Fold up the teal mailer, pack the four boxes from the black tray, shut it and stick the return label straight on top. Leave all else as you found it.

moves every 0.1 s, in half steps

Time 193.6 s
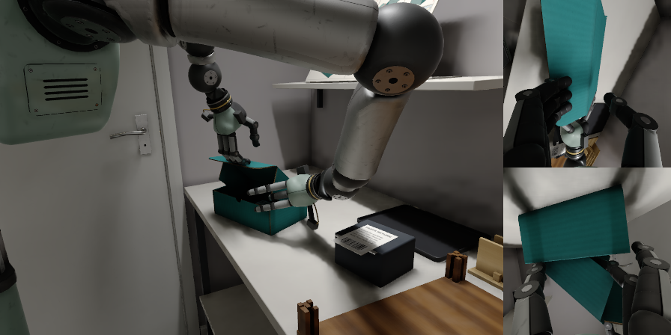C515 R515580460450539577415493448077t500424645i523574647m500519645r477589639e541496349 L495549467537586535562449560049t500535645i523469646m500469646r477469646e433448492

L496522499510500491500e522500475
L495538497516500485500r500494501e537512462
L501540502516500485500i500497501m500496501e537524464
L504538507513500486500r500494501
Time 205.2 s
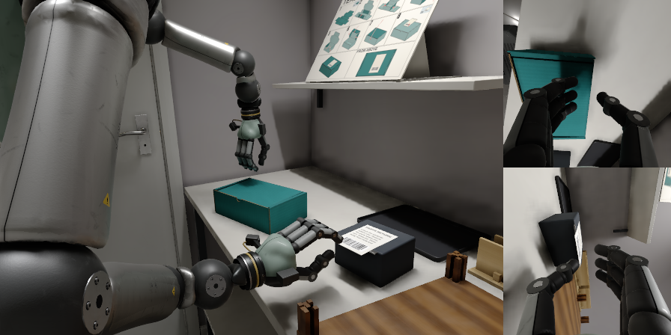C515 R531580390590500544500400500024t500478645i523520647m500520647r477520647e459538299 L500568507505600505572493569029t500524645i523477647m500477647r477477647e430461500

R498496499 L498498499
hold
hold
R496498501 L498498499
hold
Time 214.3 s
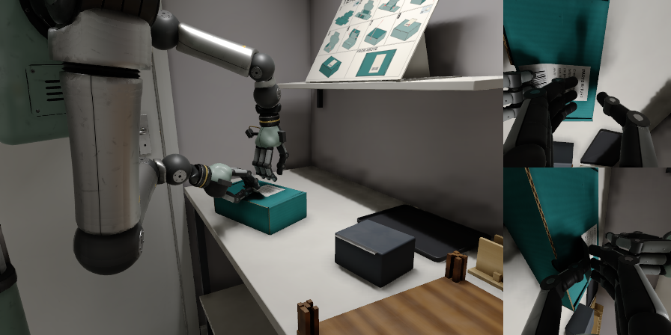C515 R493577473573544553532410530000t500496644i523510647m500509647r477510647e443558363 L514572489505600505573493568029t500524645i523477647m500477647r477477647e442467486

Rt500499497m500494497r500500499 L498532499
Rt500499495m500493496 L498528499
Rt500498495m500493496 L498526499e501530496
Rt500500494m500492495 L497520497e501528498
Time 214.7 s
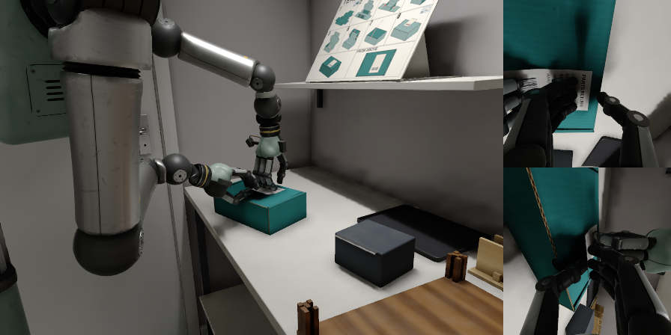C515 R493577473573544553532410530000t500492642i523510647m500507646r477509646e443558363 L514579489505600505573493568029t500524645i523478647m500478646r477478646e443473486

Rt500504496m500492496r500500501 L498514499i500499500e501520498
Rt500507497m500492497
R495502497
Lr500498501
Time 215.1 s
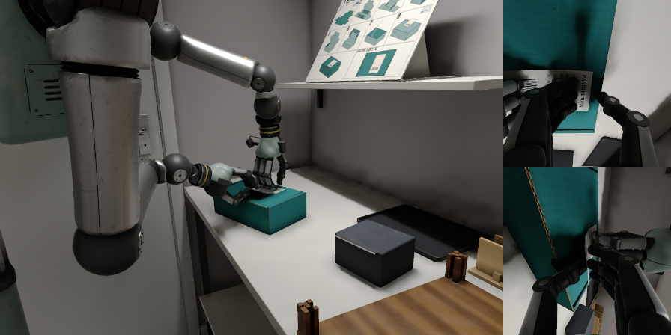C515 R493577473573544553532410530000t500492641i523510647m500506645r477510647e443558363 L513579489505600504573493568029t500524645i523478646m500478646r477478646e443474486

Rt500499500i500506499m500506499r500506499 Li500498501m500498501
Rm500506499
Ri500507500m500506499r500506499
Ri500509500m500507499r500508500 Li500498501r500497501
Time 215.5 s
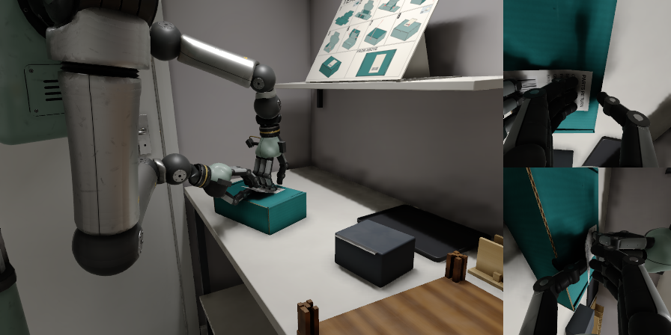C515 R493577473573544553532410530002t500492641i523515646m500511644r477515646e443558363 L513579489505600504573494568029t500524645i523478646m500478646r477478646e443474485

Ri500509501m500509501r500509501 Lm500498501
Rm500510502r500508501
Rm500509502 Li500497501r500497502
hold
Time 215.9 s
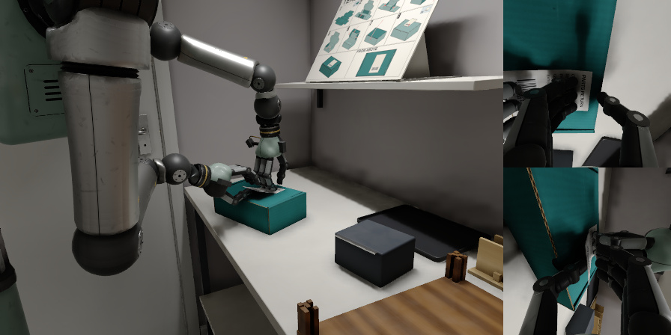C515 R493577473573544553532410530012t500492641i523524647m500521646r477523647e443558363 L514579489505600504573493568029t500524645i523478646m500477646r477478646e443474485

hold
hold
R496500495 Lm500498502
R491500492
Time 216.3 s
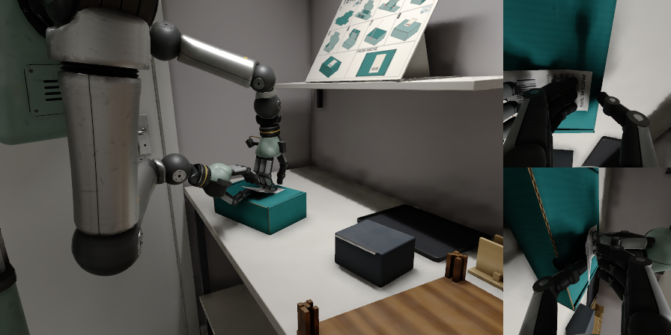C515 R493577473573544553532410530015t500492641i523524647m500524646r477524647e443558363 L514579489505600504573493568029t500524645i523477646m500477646r477477646e443474486

R488500489 Lm500498502r500497502
R486500487 Lr500497502
R483502484501500498500
R480504483503500497500
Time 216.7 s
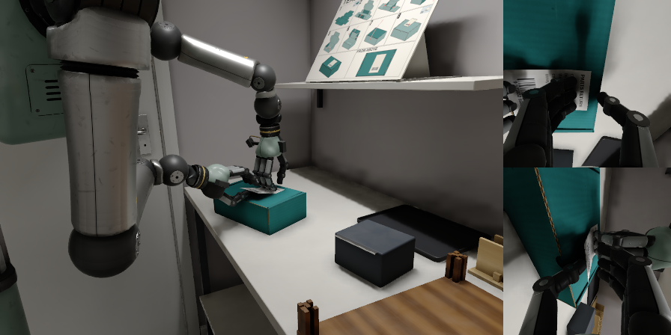C515 R492578471573543553532410530016t500490642i523524647m500524646r477524647e442558361 L514579489505600504573494568030t500524645i523476647m500476647r477476647e443474486

R480504483503500497500 Lm500499501r500498501
R488502487505500494500 Li500500501
R490502488505500494500 Li500500501
R488502489505500494500 Li500501500
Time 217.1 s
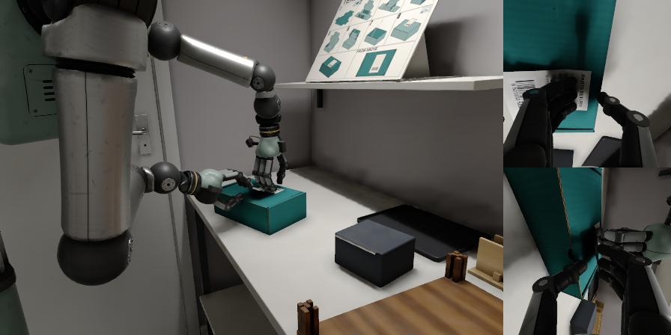C515 R488579468574539554529408527015t500491641i523524647m500524646r477524647e441558357 L513579489505600504573494568029t500524645i523476647m500477647r477477647e443474485

R490500493m500500501 Lm500498500
R497500497502500499500
hold
Lr500497501
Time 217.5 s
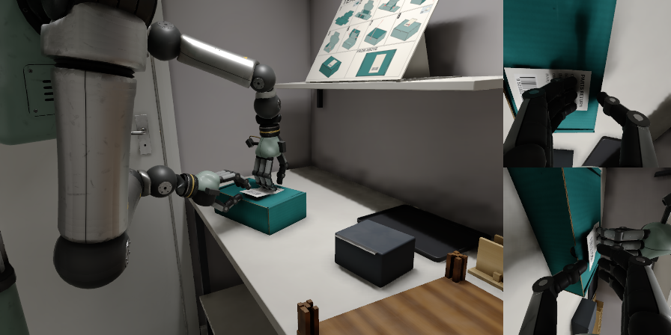C515 R487579467575537555528407525015t500491641i523524647m500524647r477524647e441558355 L513579489505600504573494569030t500524645i523476647m500477646r477477646e443474485

hold
Li500501500
R501500502
Li500502500
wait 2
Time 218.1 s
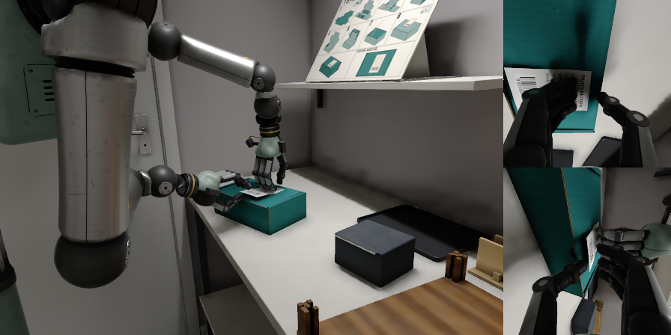C515 R487579467575537555528407525015t500491641i523524647m500524647r477524647e441558356 L513579489505600504573494569029t500524645i523476646m500477646r477477646e443474485

R510488483509500489500 L495508497
R521476465519502480500 L491502490
R531470449520502477500e544502445 L477502478i500502500m500498501
R541468440519502478500 L466504468r500496502
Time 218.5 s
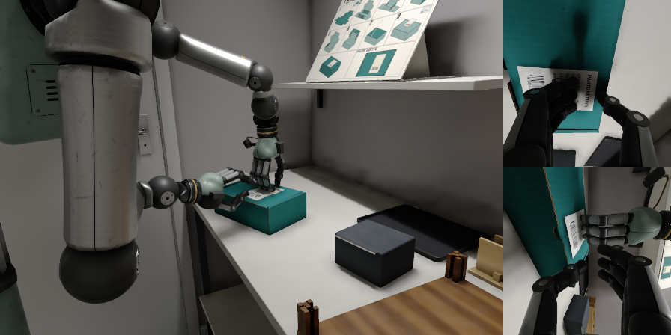C515 R491574461579523557517403515015t500491641i523524647m500524647r477524647e446559348 L512579487505600504572493569029t500524645i523478646m500477646r477478646e441473488

R552472435518500482500 L472510475i500499500
R558476435514500485500 L486514487r500494502
R563476436511500486500 L492510494m500496502
R558478441509500489500 L491504492i500496501m500494502r500491502
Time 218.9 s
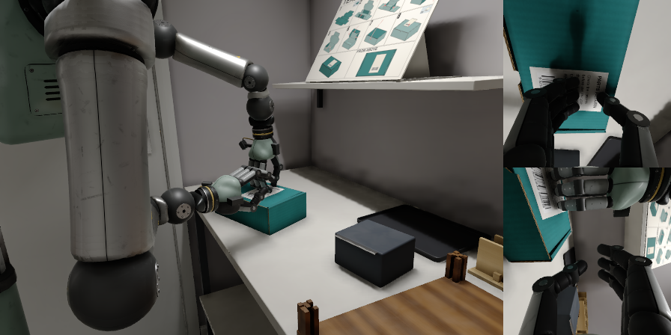C515 R506568445580506559504400504015t500491641i523524647m500524647r477524647e458557333 L509579484506600505572493569026t500524645i523479646m500480646r477481646e440472490

R535486463 L480504483r500490502
R509494487 L469504474i500497501m500493502r500490502
L464504469r500491502
L466506470i500500501m500494502
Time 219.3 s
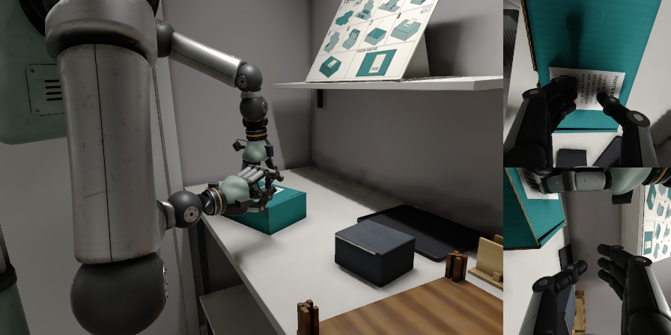C515 R508567442581504559503400503015t500491641i523524647m500524647r477524647e461555327 L503579479506600505572493569029t500524645i523476647m500477647r477475647e437471493

L478512481i500501500r500494502
L487516491
L490512495
L490506495
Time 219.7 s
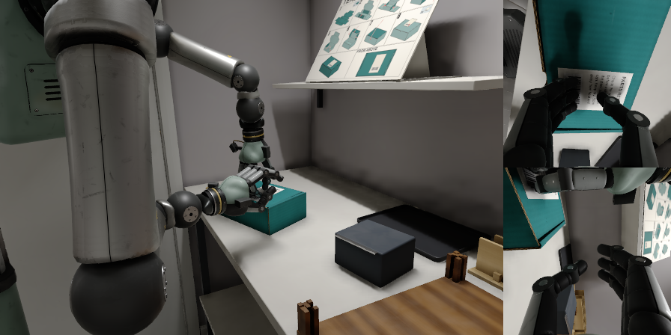C515 R508567442581504559503400503015t500491641i523524647m500524647r477524647e461555328 L502579478506600504572493569027t500524645i523478646m500479646r477478646e436471494

L480504495i500498500m500492501
L475504501m500492501
L498502521i500499500m500493501
L531502543r500494502
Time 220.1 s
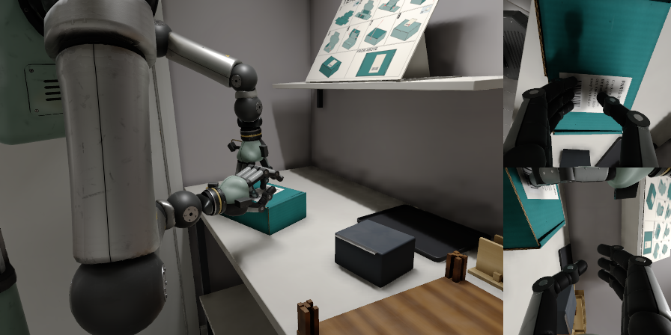C515 R508566442581504559503400502015t500491641i523524647m500524647r477524647e461555328 L501579480506600504572493569035t500524645i523477646m500472648r477470648e435471496

L549502552m500501500r500499501
L554502555m500505499r500504500
L551504552r500507499
L549504546m500504499r500510499
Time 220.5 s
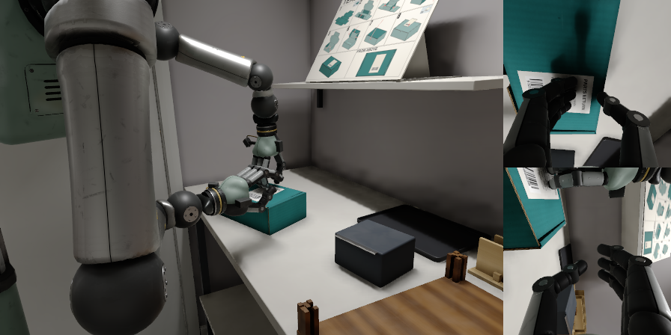C515 R508567442581504559503400503015t500491641i523524647m500524647r477524647e461555328 L513578491505600503573494568031t500524645i523477646m500475647r477468648e441474488

L540502517r500511499
L527504486r500511499
L494506464r500509499
L464504454
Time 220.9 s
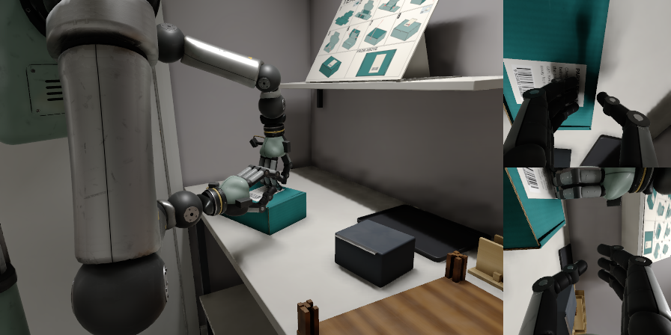C515 R509567442581504559503400503015t500491641i523524647m500524647r477524647e461555328 L516579488505600504573493568029t500524645i523478646m500478646r477481646e445476483

L446504449e471482544
R496498501 L441504448r500498501e474482539
L443504448m500498501r500497501
L446504449r500496501
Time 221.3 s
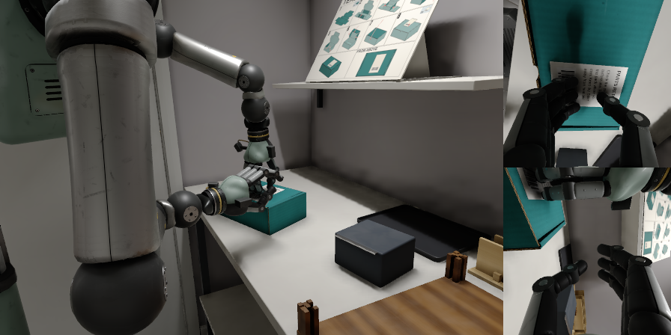C515 R508567442581504559503400503015t500491641i523524647m500524647r477524647e461555328 L504579477506600505572493569029t500524645i523478646m500478646r477482646e438472491

L466504468i500498501r500495501
L484502488r500494501
Lr500493501
Li500497501r500493501
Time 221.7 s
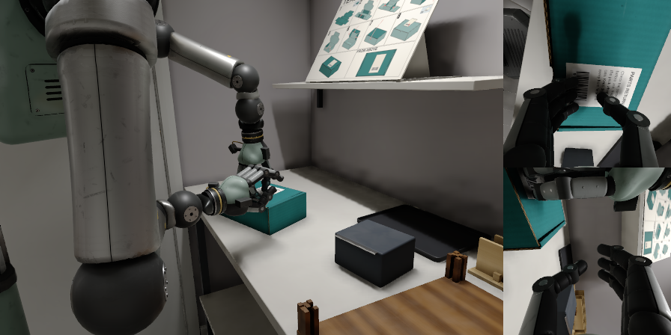C515 R509567442581504559503400503015t500491641i523524647m500524647r477524647e461555328 L501579474505600505572493569029t500524645i523478646m500477647r477480646e437471493

Lr500493501
hold
R496498499 Li500497501
Li500496501r500495502
R496498499
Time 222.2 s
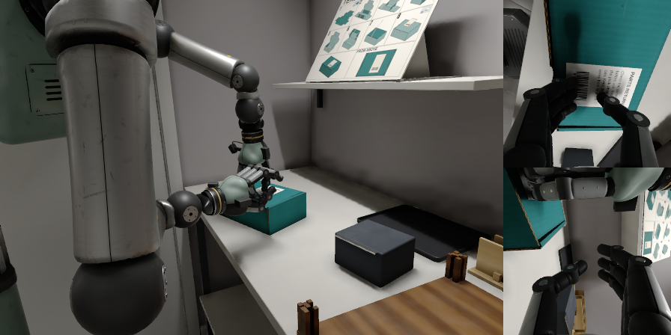C515 R508567442581504559503400503015t500491641i523524647m500524647r477524647e461555328 L501579474505600505572493569029t500524645i523478646m500477647r477477646e437471493

R498498499
Li500497501
hold
R492496486t500484504i500499500m500499500r500499500e504498493 L494480500t500504500i500493501m500496500r500491502
R479488464t500480504i500503500m500502500r500503500e500490473 L490438503t500508500i500489501m500492500r500487501
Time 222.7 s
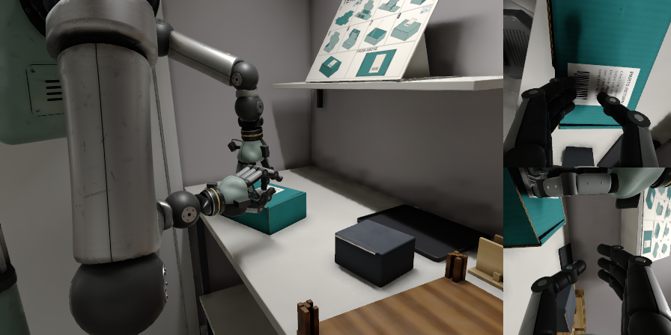C515 R508566441581504559503400503017t500489641i523524647m500524647r477524647e461555327 L501578474505600504572493569031t500525645i523474647m500476647r477474648e436470494

R470482448t500479504i500506500m500506500r500506500e483482455 L475418516t500511501i500490500m500490500
R468480441501502498500t500483502i500509500m500509500r500509500e463476446 L447434539t500512500i500491499m500489500r500492499
R474486455e472482460 L425458555t500512500i500492499m500489500r500493499
R487494483t500494500 L420474563r500495499
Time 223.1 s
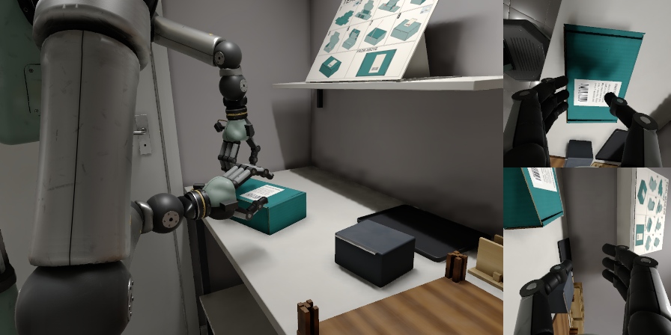C515 R502563429581503558502400502045t500468645i523531647m500531647r477531647e456550316 L491564481506600505573492568054t500536645i523463647m500464647r477463647e426460503

R498498499500500500500 L418480568
L419480565r500499500
L419478563
R497498497 L420478561e416480533
